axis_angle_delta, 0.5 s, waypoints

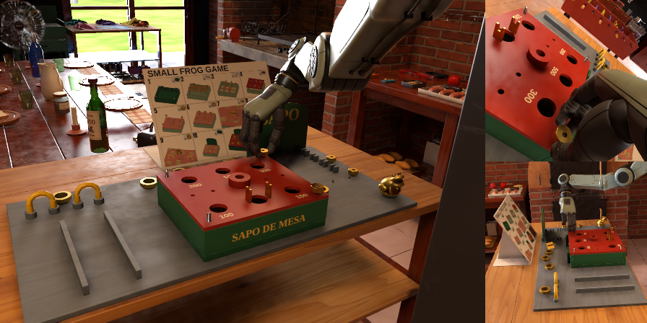R 693 -48 115, 0 0 -100, -22 98 0, 23, tips 20 35 149, 31 77 150, 8 77 150, -13 49 79. Base. Camera -285 308 522, 88 -27 -39, -28 -96 3

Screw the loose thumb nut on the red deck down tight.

position: 0.0 0.0 0.0; rotation: 0.00 -0.01 -1.00 15.9; gripper: 0.6; thumb: 0.1 0.9 -0.2; index: -0.1 -0.4 -0.1; middle: 0.0 -0.5 -0.1; ring: 0.0 0.0 -0.3
base: 0.0 0.0 0.0
